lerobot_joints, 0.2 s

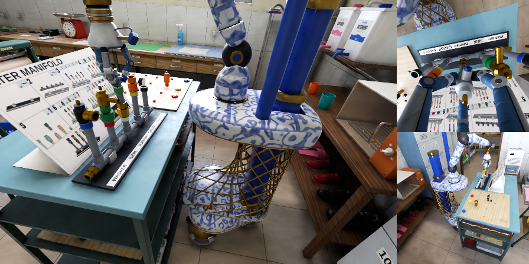R joints 0 24 46 97 -16 69 3, 414 258 1034, -5 0 -100, 69 73 -4, 25, tips 0 -18 146, 19 11 146, -18 11 146. Torso joints 524. Base. Camera 99 754 1235, 9 -81 -58, -99 -16 6
{"j1.pos": 0.2, "j2.pos": 24.2, "j3.pos": 46.0, "j4.pos": 97.0, "j5.pos": -16.2, "j6.pos": 68.8, "j7.pos": 3.2, "grip.pos": 17, "thumb_x.pos": 0.0, "thumb_y.pos": -18.2, "thumb_z.pos": 146.4, "index_x.pos": 18.8, "index_y.pos": 11.5, "index_z.pos": 146.1, "middle_x.pos": -18.1, "middle_y.pos": 10.6, "middle_z.pos": 146.4, "t1.pos": 523.7, "forward.pos": 0.0, "left.pos": 0.0, "turn_left.pos": 0.0}

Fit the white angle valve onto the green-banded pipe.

{"j1.pos": 0.7, "j2.pos": 21.4, "j3.pos": 46.2, "j4.pos": 100.2, "j5.pos": -16.6, "j6.pos": 65.1, "j7.pos": 4.0, "grip.pos": 7, "thumb_x.pos": 0.0, "thumb_y.pos": -2.6, "thumb_z.pos": 138.8, "index_x.pos": 1.2, "index_y.pos": 1.1, "index_z.pos": 136.3, "middle_x.pos": 1.1, "middle_y.pos": -1.4, "middle_z.pos": 135.4, "t1.pos": 523.7, "forward.pos": 0.0, "left.pos": 0.0, "turn_left.pos": 0.0}
